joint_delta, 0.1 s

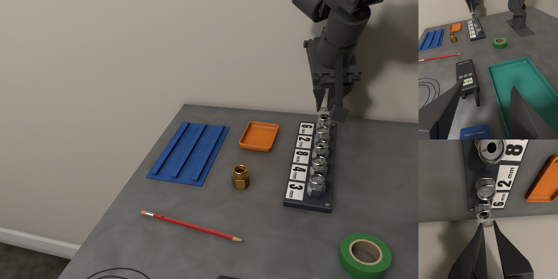R joints -35 -14 131 40 105 36, 268 -469 68, 18 -43 -88, 96 29 5, 17. L joints 13 11 130 31 24 79, 289 70 107, -15 -90 -41, -91 29 -30, 75. Camera 264 156 427, 30 -76 -57, -95 -30 -9

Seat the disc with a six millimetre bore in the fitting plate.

R494494516487496492498
